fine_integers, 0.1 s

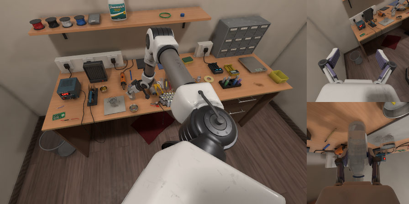R 600 -532 87, 67 2 -74, -3 100 0, 50. L 613 352 324, 53 -81 -25, -82 -42 -38, 96. Camera 98 -63 819, 34 -51 -79, -83 -55 0
60023,-53207,8732,-400,24034,149,5019,61268,35171,32423,17120,-14442,16595,9600

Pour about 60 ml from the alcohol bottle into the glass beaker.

59850,-53291,7956,-368,24078,96,4217,61266,35185,32427,17111,-14444,16609,9600
